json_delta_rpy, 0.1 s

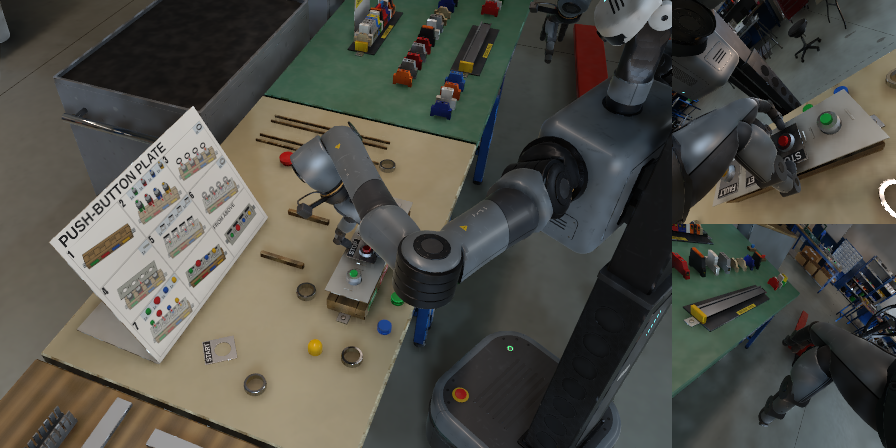R 442 -430 152, 0 0 -100, 58 -82 0, 96, tips 17 -13 122, 29 106 123, 6 107 125, -18 107 121. L 295 391 69, 0 0 -100, 82 57 0, 33, tips 17 -13 110, 27 -80 111, 6 -45 64, -14 -43 57. Base. Camera -302 1004 991, 53 -47 -71, -67 -74 0

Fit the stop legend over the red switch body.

{"left": {"position": {"x": -0.7, "y": 0.7, "z": -3.1}, "grip": 0.18}}
